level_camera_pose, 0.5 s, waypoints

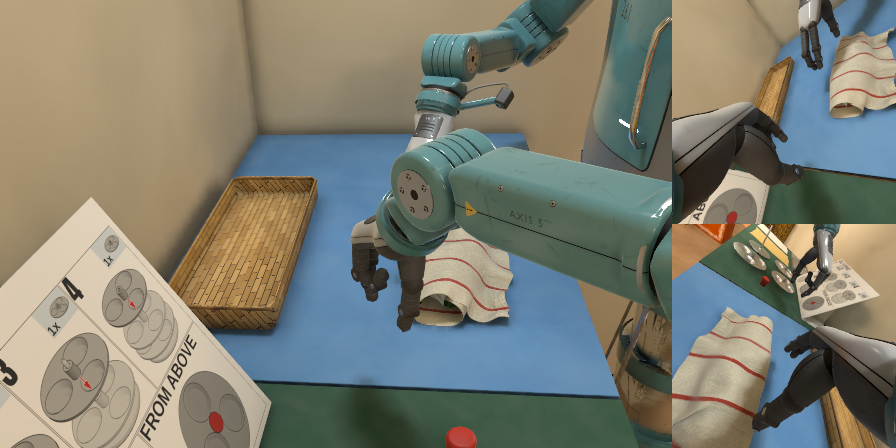R 111 442 825, -1 100 -1, -52 -1 -85, 96, tips 15 -12 123, 21 106 124, 4 106 125. L 33 411 554, -1 100 2, 53 2 -85, 28, tips 15 -17 125, 15 -76 125, 6 -43 74. Base. Camera 528, -3 49 87, 100 6 0
R528610456499600499448499415096t500500500i500500500m500500500 L508603389499600502553502415028t500500500i500500500m500500500 B500500500

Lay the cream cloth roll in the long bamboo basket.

R530611454499600499416499446096m500501500
